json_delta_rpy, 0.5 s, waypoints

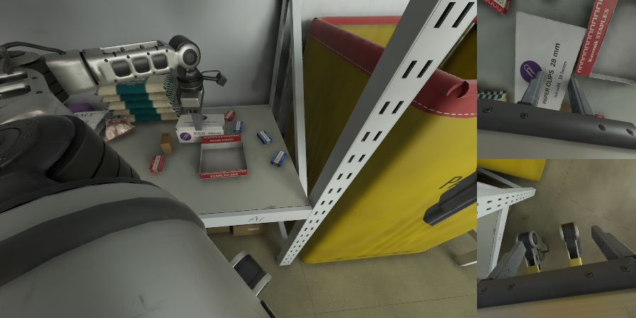R 330 -87 728, 0 0 -100, 0 -100 0, 110. L 343 509 584, 6 6 -100, -66 -75 -8, 40. Base. Head 47 46. Camera 95 59 920, 48 51 -72, 73 -69 0

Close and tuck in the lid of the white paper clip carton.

{"left": {"position": {"x": -17.6, "y": -20.1, "z": -2.0}, "rotation": {"roll": -3.2, "pitch": 3.1, "yaw": -0.1}}}
